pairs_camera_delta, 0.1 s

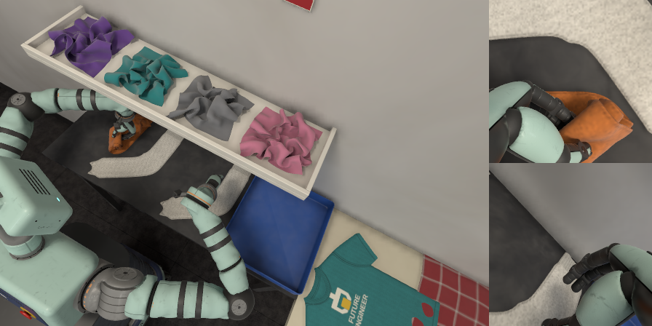R -112 91 926, -8 38 92, 47 -80 37, 43, tips 13 12 104, 18 67 105, 3 68 105. L -499 -103 1026, -82 44 36, -49 -23 -84, 10, tips 13 -27 104, 17 -48 105, 3 -51 105. Base. Camera 1776, 12 -45 -89

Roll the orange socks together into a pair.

R: position x=+0 y=+0 z=+0 grip=+1 thumb thumb_x=+0 thumb_y=+0 thumb_z=+0 index index_x=+0 index_y=+0 index_z=+0 | L: position x=-18 y=+3 z=-2 rotation rx=-0.2 ry=+0.4 rz=+1.0 grip=-10 thumb thumb_x=+0 thumb_y=-3 thumb_z=-1 index index_x=+1 index_y=+2 index_z=-1 middle middle_x=+0 middle_y=+0 middle_z=+0 | base forward=+0 left=+0 turn_left=+0.0
